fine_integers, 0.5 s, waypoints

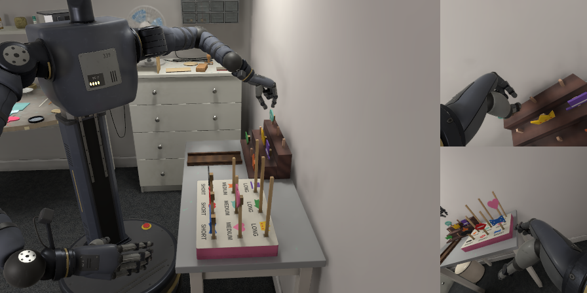R 545 -211 126, -39 80 -46, 88 47 8, 96, tips 15 -12 123, 21 106 124, 4 106 125, -13 107 122, -28 104 102. L 371 543 230, 14 16 -98, -65 -73 -21, 5, tips 15 -33 125, 16 -61 126, 6 -44 74, -10 -40 66, -21 -39 60. Base. Camera 1164 -497 719, -64 62 -46, 70 71 -1
54469,-21147,12568,-10466,-18596,-7379,9600,1496,-1205,12306,2110,10565,12424,397,10633,12532,-1253,10669,12163,-2812,10437,10222,37114,54316,22992,-27484,10511,-1110,465,1509,-3268,12471,1556,-6106,12573,614,-4360,7408,-972,-4032,6579,-2100,-3920,5956,0,0,0

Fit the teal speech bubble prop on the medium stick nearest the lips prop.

54489,-21171,12548,-10470,-18598,-7375,9600,1492,-1200,12307,2112,10562,12425,393,10631,12533,-1256,10666,12164,-2814,10435,10224,32068,62904,20023,-27471,10472,-1124,504,1491,-3249,12473,1546,-6097,12571,605,-4361,7367,-974,-4032,6576,-2075,-3922,5972,-6,2,1
